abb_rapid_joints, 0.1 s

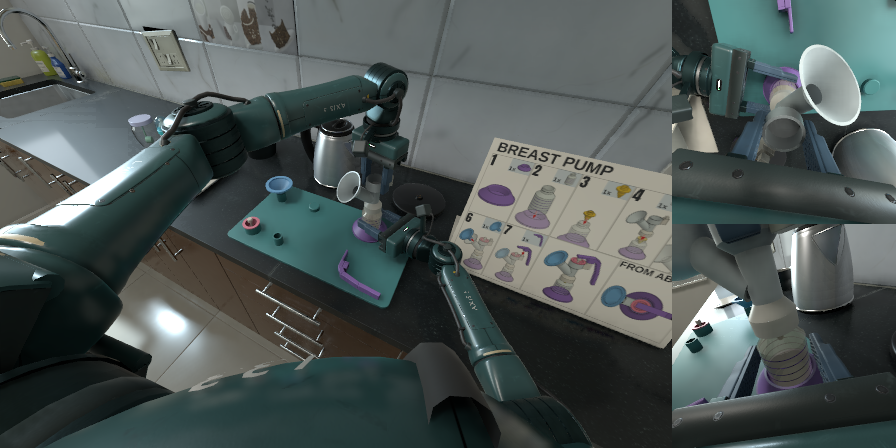R joints 29 -3 -25 60 -90 38 -84, 590 96 55, 48 87 -13, 88 -48 0, 60. L joints 86 16 -82 59 -97 92 -162, 589 98 166, 2 -3 -100, 43 91 -1, 43. Torso joints 458. Base. Head 19 46. Camera 105 26 528, 66 23 -72, 33 -95 0
T_ROB_R: MoveAbsJ [29.0,-3.5,-25.2,60.1,-90.4,38.0,-83.6], vmax, fine, tool0;
T_ROB_R: g_MoveTo 59.6;
T_ROB_L: MoveAbsJ [86.0,15.6,-82.1,59.4,-96.6,92.1,-161.9], vmax, fine, tool0;
T_ROB_L: g_MoveTo 42.9;
Set_torso [458.4];
Set_base [0.0,0.0,0.0];
Set_head [19.0,45.9];

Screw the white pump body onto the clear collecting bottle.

T_ROB_R: MoveAbsJ [29.0,-3.5,-25.1,60.0,-90.4,38.1,-83.5], vmax, fine, tool0;
T_ROB_L: MoveAbsJ [86.0,16.1,-81.7,60.1,-96.7,91.9,-155.6], vmax, fine, tool0;
T_ROB_L: g_MoveTo 33.0;
Set_base [-0.1,0.1,0.0];
